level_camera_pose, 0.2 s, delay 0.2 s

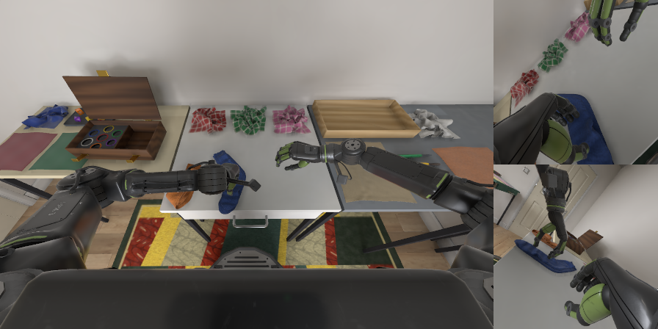R 137 511 350, -48 87 12, -85 -49 21, 24, tips 15 27 124, 21 66 125, 4 67 125, -13 67 122, -27 68 110. L -52 546 284, -2 100 -7, -18 -7 -98, 47, tips 15 -17 124, 21 -79 126, 4 -78 126, -13 -77 122, -28 -80 109. Base. Head 0 55. Camera 1362, 0 82 57, 100 0 0
R534628338452587512415451521024t500500500i500500500m500500500r500500500l500500500 L487637321498600493482493402047t500500500i500500500m500500500r500500500l500500500 B500500500 E500500

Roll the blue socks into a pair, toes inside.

L485637310500600501478501402045i500503500m500501500 E499500
